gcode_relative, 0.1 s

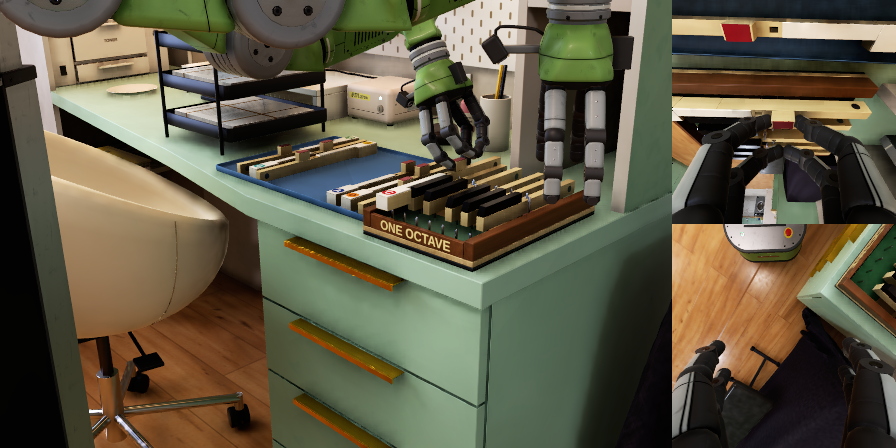R 554 94 176, 0 0 -100, 0 100 0, 126, tips 18 -74 147, 18 74 147, -18 74 147, -18 -74 147. L 442 461 87, 38 -28 -88, 59 81 0, 20, tips 19 17 147, 18 -20 147, -18 -6 142, -18 6 143. Base. Camera 472 -701 407, -19 92 -35, 98 19 -3

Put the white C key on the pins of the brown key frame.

T2 G91 G1 X0.5 Y-0.4 Z-2.8 A0.0 B0.0 C0.0 S5.4
